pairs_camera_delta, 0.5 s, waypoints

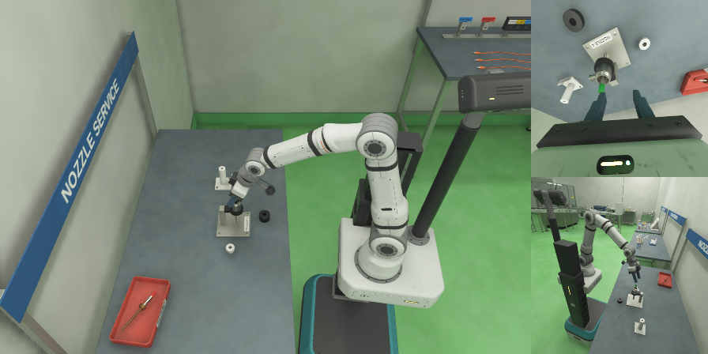R -113 73 1369, -40 53 75, -31 68 -66, 48. Base. Camera 1244, 0 -69 -72

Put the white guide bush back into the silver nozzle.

position x=-7 y=+114 z=+3 rotation rx=-0.3 ry=-3.6 rz=-6.2 | base forward=+0 left=+0 turn_left=+0.0
